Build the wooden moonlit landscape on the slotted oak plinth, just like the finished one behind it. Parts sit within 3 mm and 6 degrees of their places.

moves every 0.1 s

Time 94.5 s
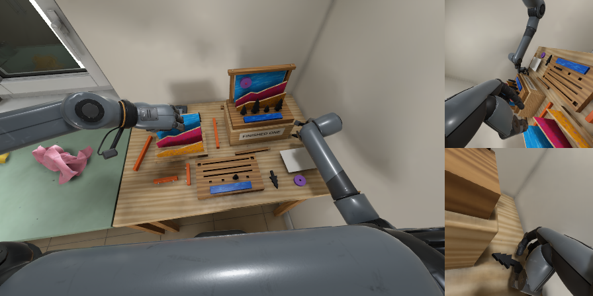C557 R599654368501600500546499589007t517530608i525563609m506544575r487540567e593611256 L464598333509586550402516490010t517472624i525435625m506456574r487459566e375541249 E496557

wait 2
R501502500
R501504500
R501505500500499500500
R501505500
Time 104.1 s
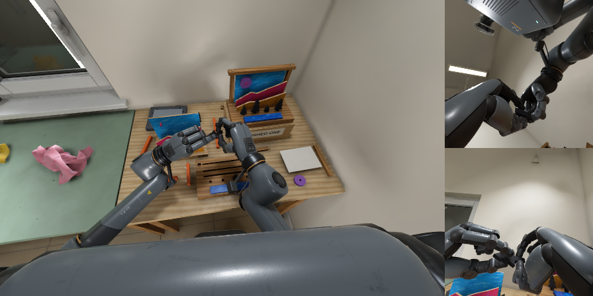C557 R498599329437549560506426567000t517536607i525556609m506545563r486543556e571613211 L491596323581507558468588534003t517468624i525439625m506456574r487459566e404608229 E496557

Lt500495500i500506500
Lt500500499i499506500
Lt501492497i499508497m500500499
Lt502483494i499515493m500500497r500500497
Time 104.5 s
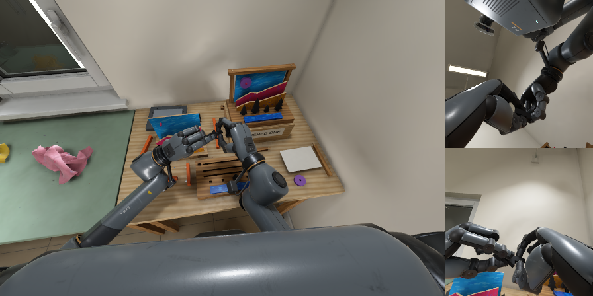C557 R498599329437549560506426567000t517536607i525556609m506545563r486543556e571613211 L491596323581507558468588534000t516466624i524444626m506456574r487459566e404608229 E496557

Lt503476491i498520489
Lm500500497r500500497
Li498521490m500500497r500500497
Lt505479492m500500497r500500497
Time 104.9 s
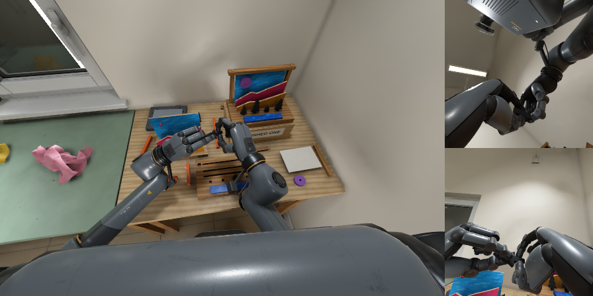C557 R498599329437549560506426567000t517535607i525556609m506545563r486543556e571613211 L491596323581507558468588534000t514463623i524445625m506456571r487459563e404608229 E496557

Lt506479492m500500497r500500497
Rt502506498i499493496
Rt501502499i500497498 Lm500500497r500499497
Rt500499500i500501500
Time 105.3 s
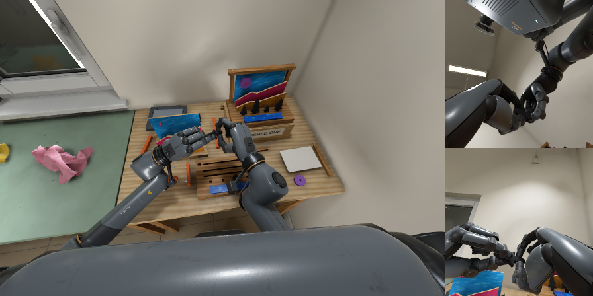C557 R498599329437549560506426567000t517535608i525556609m506545563r486543556e571613211 L491596323581507558468588534000t515463623i524445625m506456567r487459559e404608229 E496557

Rt500499500
Rt500498500i500502500 Lm500499498r500499498
Rt500498500i500503500
Rt500494500i501507500m500500502r500499502
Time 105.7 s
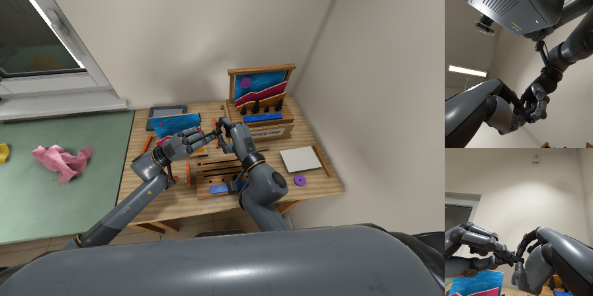C557 R498599329437549560506426567002t517533608i525558609m506545563r486543556e571613211 L491596323581507558468588534000t514462623i524445625m506455565r486458557e404608229 E496557

Rt500496500m500499506r500499505
Ri500504500m500498507r500499505
Ri500501500m500499507r500499505
R501499499m500500506r500499505 Lt508479492m500500499
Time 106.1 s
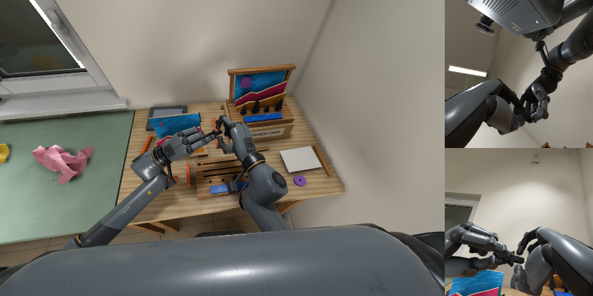C557 R498599329437549560506426567008t517529608i526564609m506543569r487542561e571613211 L491596323581507558468588534000t514462623i524445625m506455564r486458556e404608229 E496557

R506494495r500499504
R511490491499499500500r500499503
R513495489495496501500
R512504489492491501500m500500501 L500500501
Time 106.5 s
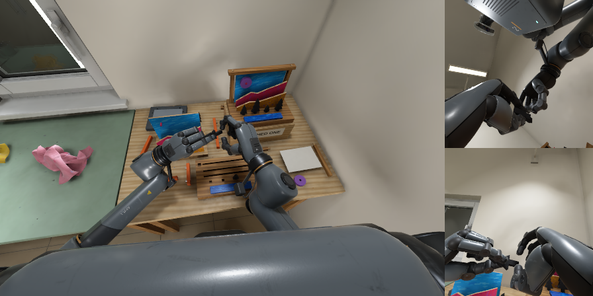C557 R501597326436550558505427568009t517529608i526564609m506543574r487540566e582611212 L491596323581507558468588534000t515463623i524445625m506455563r486458556e404608229 E496557

R508516484492486500500r500500501 L495499507497500501500
R505524477495484500500 L488499514493501503500
R503521475503485501500 L479499521490501505500
R504516478510488502500 L472498527487500507500
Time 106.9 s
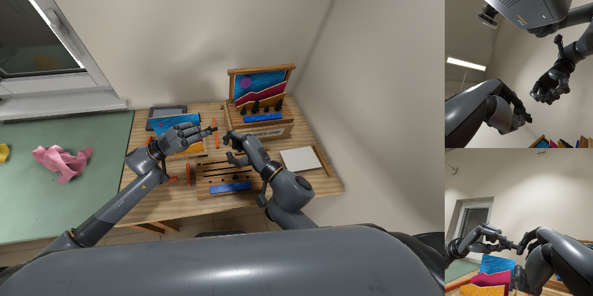C557 R504604317425554539490433574009t517529608i526564609m506543575r487540567e595603210 L488596327582514556465589529000t515463623i524445625m506455563r486458556e399605233 E496557

R509521486511493505500 L468497533485498507500
R516529494509499508500 L468496539484497507500
R519537502504505507500 L474493543485495507500
R519542507498509504500 L484490544489494506500
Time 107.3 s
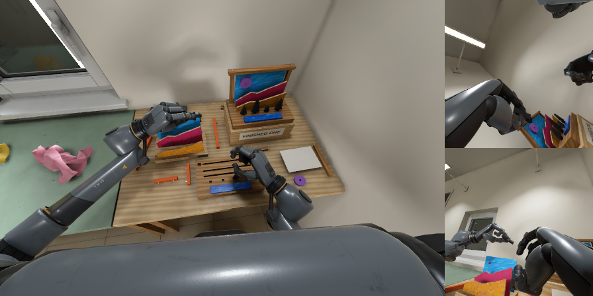C557 R510617313419541542494423563009t517529608i526564609m506543575r487540567e579603198 L473595345577537553455589504000t515463623i524445625m506455563r486458556e390595243 E496557

R515539507495510501500 L505485538498493506500
R511534504494509499500 L524481531506493506500
R508525502494507498500 L535477521513493505500
R505517501495504498500 L537474513517493505500t508479492i498522489
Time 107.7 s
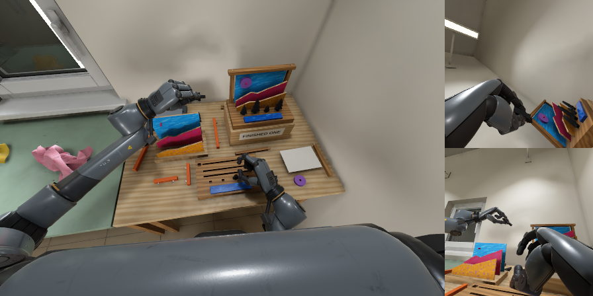C557 R515631315425544549502428569009t517529608i526564609m506543575r487540567e570604195 L480587359568539562447585504000t515462623i524445625m506455563r486458556e394595256 E496557

R502508500 L532473509517493505500
L526473508516492505500
L519475510515490507500
L513478511512489509500
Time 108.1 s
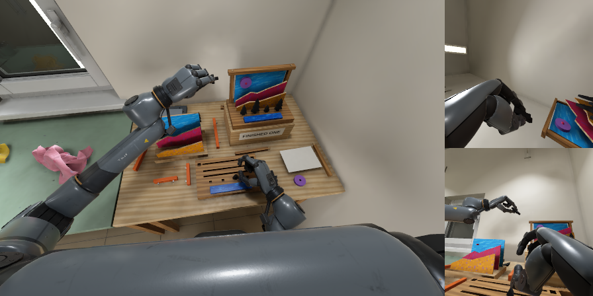C557 R516634316426546549503429571009t517529608i526564609m506543575r487540567e570604195 L491575364556528578438577516000t515463623i524445625m506455563r486458556e401599262 E496557

L508484511508489512500
L504493511503490514500
L501502508500492516500
L500509504497495517500
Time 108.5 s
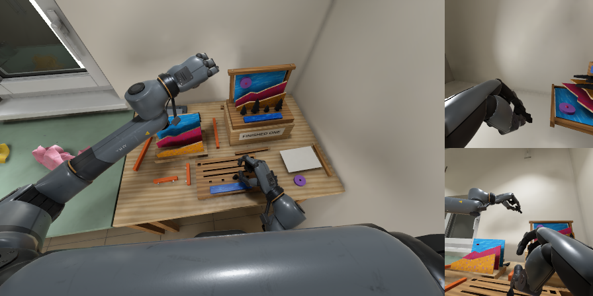C557 R516633316426546549503429571009t517529608i526564609m506543575r487540567e570604195 L493572369537532587422561511000t515463623i524445625m506455563r486458556e396589270 E496557

L500515500495498517500t509479492
R500500500 L500519497494500517500
L501521493493502517500
L501523490492503516500
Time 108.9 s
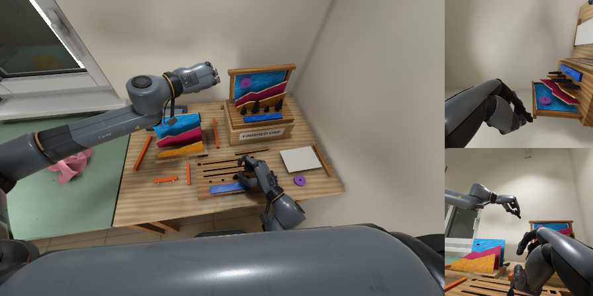C557 R516634316426546549503429571009t517529608i526564609m506543575r487540567e570604195 L493580368526548584408540506000t517463623i524444625m506455563r486458556e388565277 E496557

L501524487491504516500
L501525484491506516500
L501526481491507515500
L502526479491508514500
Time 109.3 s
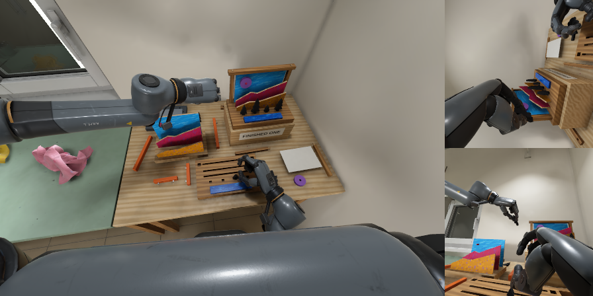C557 R516634316426546549503429571009t517529608i526564609m506543575r487540567e570604195 L494592361520563575402519510000t517463623i524445625m506455563r486458556e389542282 E496557

L502526478491508514500
L503526476491509514500
L502525475491510514500
L501525474491510513500
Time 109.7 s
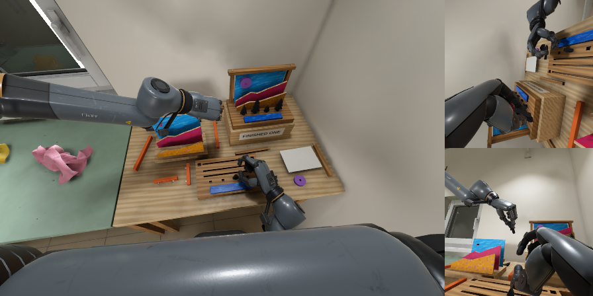C557 R516634316426546549503429571009t517529608i526564609m506543575r487540567e570604195 L494602352516574566402502521000t517463623i524445625m506455563r486458556e396526287 E496557

L501525472492511512500
L501525471492511512500
L500523471492511512500
L500522470492512512500
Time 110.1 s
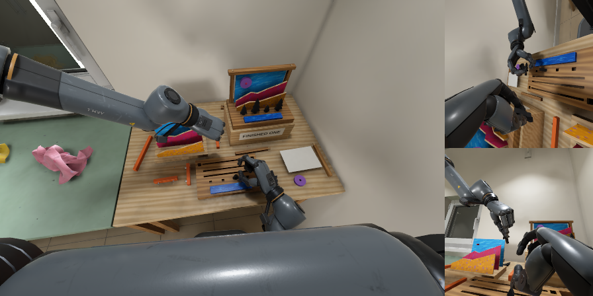C557 R516634316426546549503429571009t517529608i526564609m506543575r487540567e570604195 L494615337510584553409487539000t517463623i524444625m506455563r486458556e407516292 E496557

L500522470492513512500
L499522470492513511500t505478492
L498522470492513510500
L498522469493513510500
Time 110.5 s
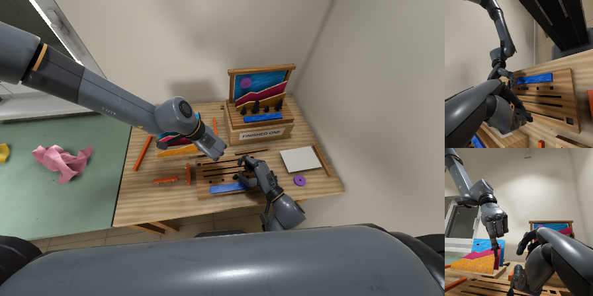C557 R516634316426546549503429571009t517529608i526564609m506543575r487540567e570604195 L494624325505590543420478556000t517463623i524445625m506455563r486458556e418511297 E496557

L498521470493513510500
L497520470493513510500
L497518474494512509500
L498515478495511507500
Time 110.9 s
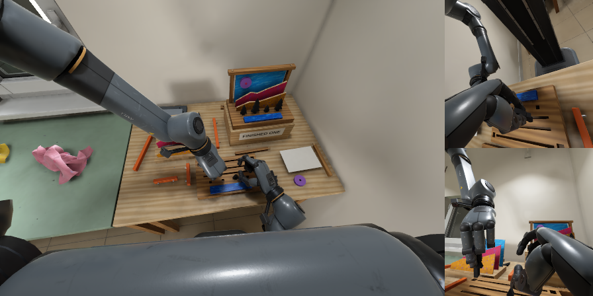C557 R516634316426546549503429571009t517529608i526564609m506543575r487540567e570604195 L492633312499594533436474572000t516463624i524445625m506455563r486458556e431511302 E496557

L498511484497508505500
L498508489498505503500
L499504495
hold
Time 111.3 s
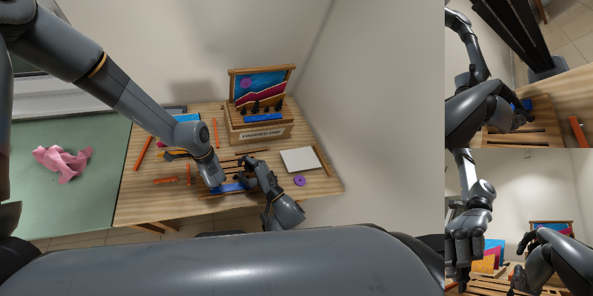C557 R516634316426546549503429571009t517529608i526564609m506543575r487540567e570604195 L491638306496596529446473580000t516463624i524445625m506455563r486458556e436512304 E496557

L500500500
hold
L500500500500501500500
L500502499500502499500
L499505499501503497500
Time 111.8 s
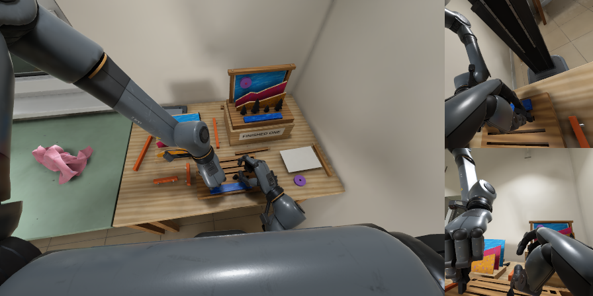C557 R516633316426546549503429571009t517529608i526564609m506543575r487540567e570604195 L491638305497596529447474581000t516463624i524445625m506455563r486458556e436512304 E496557

L499506499502504496500
L499505499502504497500
L499505500
L500504500
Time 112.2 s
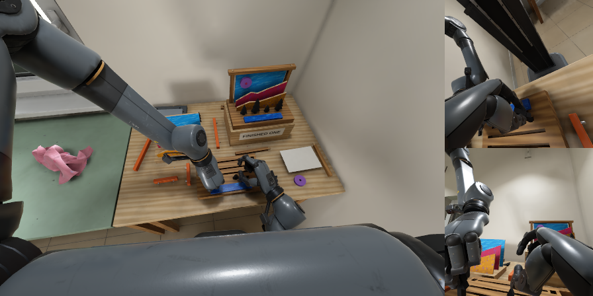C557 R516633316426546549503429571009t517529608i526564609m506543575r487540567e570604195 L491641305502595531450474582000t516463624i524445625m506455563r486458556e433515305 E496557

hold
L500501499
L500501498499500499500
L500501498497500499500
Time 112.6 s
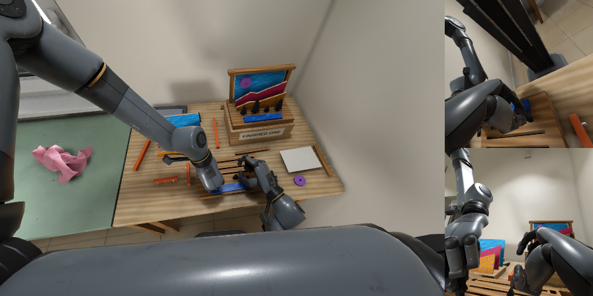C557 R516634316426546549503429571009t517529608i526564609m506543575r487540567e570604195 L491642305503595531450475583000t516463624i524445625m506455563r486458556e433516305 E496557

L500500501494500499500e492510502
L500500503491500499500
L499500504490500499500
L499501504491500499500
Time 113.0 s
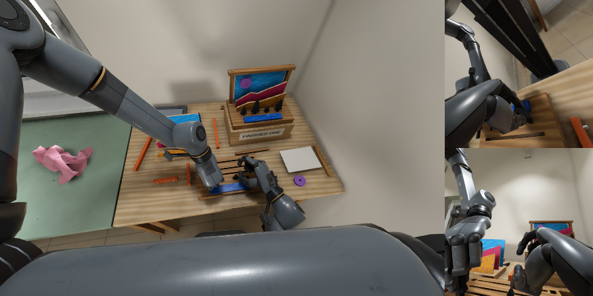C557 R516634316426546549503429571009t517529608i526564609m506543575r487540567e570604195 L491642306504598520449485585000t516463624i524445625m506455563r486458556e430521306 E496557

L500501504492500499500
L500501503492500499500e494514502
L499501503492500499500
L499501504492500499500e494515502
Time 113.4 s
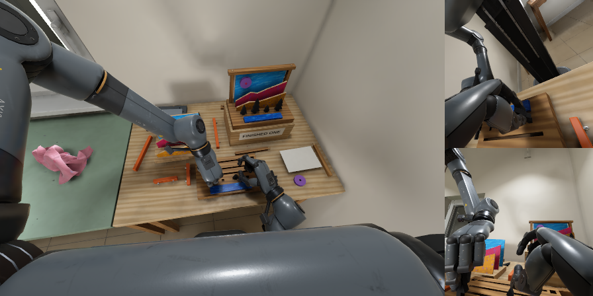C557 R516633316426546549503429571009t517529608i526564609m506543575r487540567e570604195 L491642307506600508449496586000t516463624i524445625m506455563r486458556e427526306 E496557

L500502504493500499500e494515502
L500503503494500499500e496515502
L500503503494500499500
L499503503495500499500e497512501
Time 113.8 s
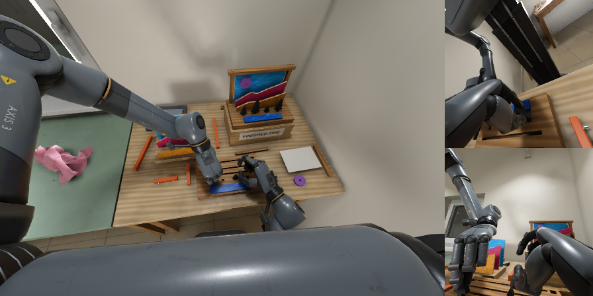C557 R516634316426546549503429571009t517529608i526564609m506543575r487540567e570604195 L491643308507600498449506586000t516463624i524445625m506455563r486458556e426532307 E496557

L499503501
L500503500e497508500
L500504500e494509499
Re495500499 L500503501e496508499
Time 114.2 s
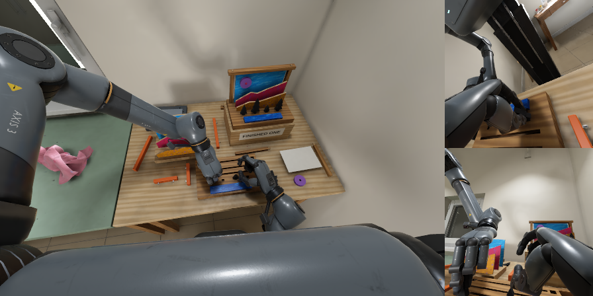C557 R516634316426546549503429571009t517529608i526564609m506543575r487540567e570604195 L491644309508600495449508586000t516463624i524445625m506455563r486458556e424536307 E496557

hold
hold
hold
L500500500t506482493i499519491
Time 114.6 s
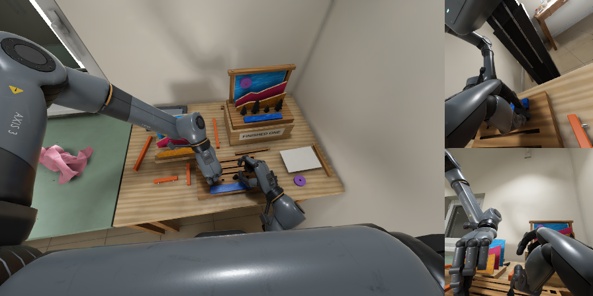C557 R516634316426546549503429571009t517529608i526564609m506543575r487540567e568604195 L491645309508600495449508586000t516463624i524445625m506455563r486458556e423537307 E496557

Lt502492498i499508497
Lt500501500i500499500
Lt500501500i500499500
Lt500502500i500499500
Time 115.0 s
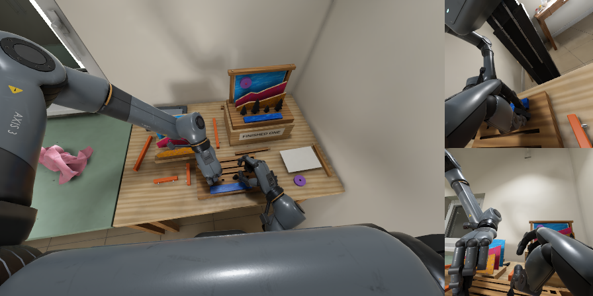C557 R516634316426546549503429571009t517529608i526564609m506543575r487540567e568604195 L491645309508600495449508586000t516465624i524442625m506455563r486458556e423537307 E496557

Lt500502500i500498500
Lt501504500i501496500m500500501r500500501
Lt501507500i501493500m500501505r500501505
Lt501505500m500502507
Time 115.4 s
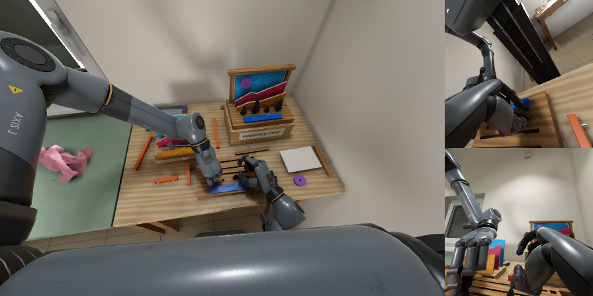C557 R516634316426546549503429571009t517529608i526564609m506543575r487540567e568604195 L491645309508600495449508586005t516469624i525439625m506456565r487458558e423537307 E496557

Li500497500m500501508r500501505
Lm500500506r500501505
Lm500499504r500501505
hold
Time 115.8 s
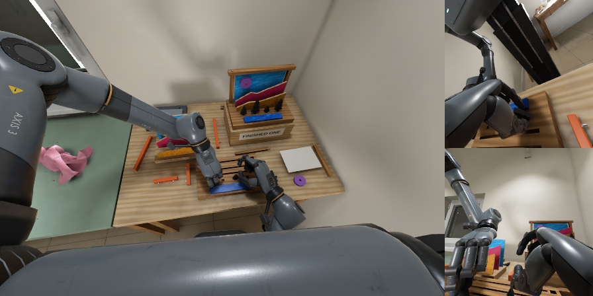C557 R516634316426546549503429571009t517529608i526564609m506543575r487540567e568604195 L491645309508600495449508586009t517472624i525435625m506456573r487459565e423537307 E496557

R501493501500500499500 L496494499
R502485502500500497500 L491486498m500500501r500500501e487491494
R506477505501499494500 L487482494502497501500e477487489
R512471509501498490500 L486482488506494501500e473483485
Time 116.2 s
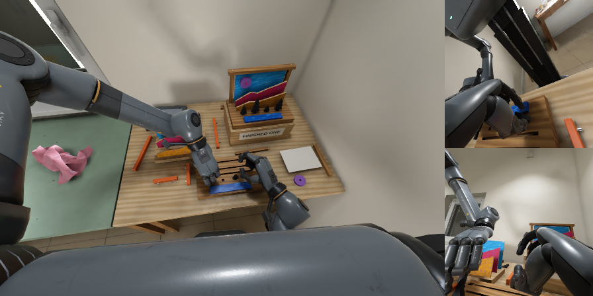C557 R517629316427549549500429571009t517529608i526564609m506543575r487540567e573603195 L488641308508600496449507586010t517472624i525435625m506456574r487460566e418533304 E496557

R517471514502497487500 L491486486509491500500e476479484
R520475517502497486500 L497490487510488499500
R521481518502497486500 L502492491511487497500
R520487518502497486500 L505493496511488495500
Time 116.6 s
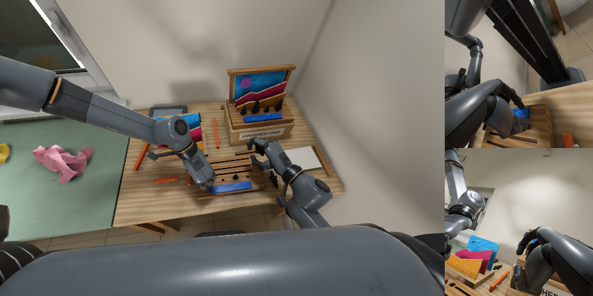C557 R526618324437562547481429568009t517529608i526564609m506543575r487540567e595599205 L485635303508599514434495575010t517472624i525435625m506456575r487460567e408526298 E496557

R517496516502498487500 L506492501510488493500
R513504513501498489500 L506492504510488492500
R508510508501499492500 L506491508510488492500
R504512503501499495500 L505491511509488492500
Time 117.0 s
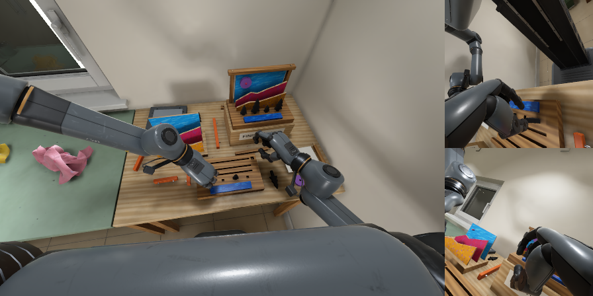C557 R532618329446570547468432566009t517529608i526564609m506543575r487540567e607594215 L488632305514595529422492563010t517472624i525435625m506456575r487460567e401525292 E496557

R501509500 L503492513508487491500
R500503500500500499500 L500493516508487491500
L495494518506486491500
L491495518504485492500
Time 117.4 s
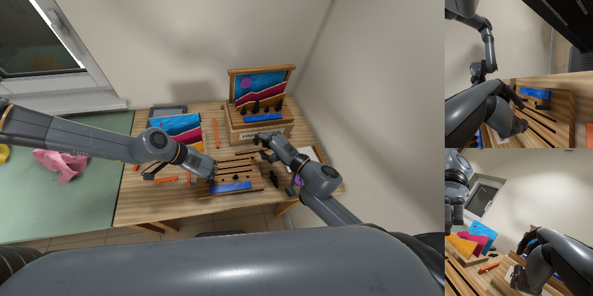C557 R533621330449572547465433565009t517529608i526564609m506543575r487540567e607595215 L488628313519588544410498543010t517472624i525435625m506456575r487460567e391532284 E496557

L486498515501485493500
L482500510497486493500
L480500504492487493500
L481497497488490494500
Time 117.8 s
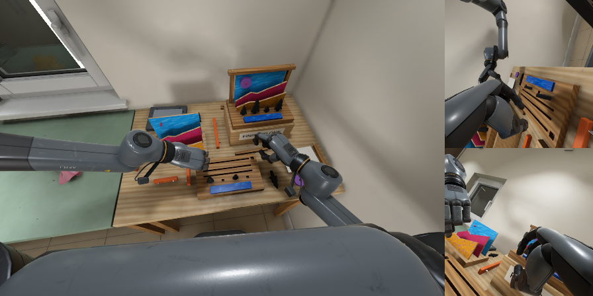C557 R533621330449572547465433565009t517529608i526564609m506543575r487540567e607595215 L481627317518588544403509522010t517472624i525435625m506456575r487460567e382539272 E496557

L483493494486496494500
L484489495485502495500
L482492502488506498500
L480498510492508501500
